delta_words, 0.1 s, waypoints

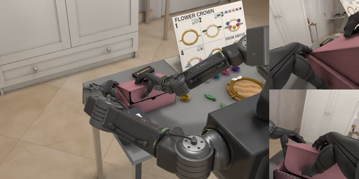R 28 899 1119, -61 79 10, -33 -37 87, 61, tips 12 0 104, 17 71 106, 4 75 105, -10 78 102, -22 75 92. L -67 956 1154, 54 79 27, 11 26 -96, 81, tips 13 11 103, 18 -87 105, 3 -89 106, -11 -90 102, -24 -88 86. Base. Camera 1007, 0 63 78, 100 -1 0

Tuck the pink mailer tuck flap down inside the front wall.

R left 2 down 12 near 5 tipnear 1 close 2t501503500i500501500m500501500r500499500l499499500 L right 1 down 1 near 1 tipaway 0 close 9t500500500i501510503m500501500r500499500l501501500 B500500500
